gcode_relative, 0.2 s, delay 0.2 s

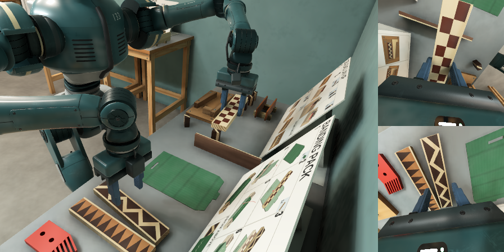R 489 -199 73, 0 0 -100, -5 100 0, 52. L 497 196 134, 0 0 -100, -97 -24 0, 43. Base. Camera 824 -413 500, -53 65 -54, 75 66 6

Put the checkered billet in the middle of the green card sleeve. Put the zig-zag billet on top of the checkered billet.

T1 G91 G1 X-2.4 Y0.0 Z-17.7
T2 G91 G1 X0.0 Y0.0 Z0.0 A0.0 B0.0 C0.0 S34.7
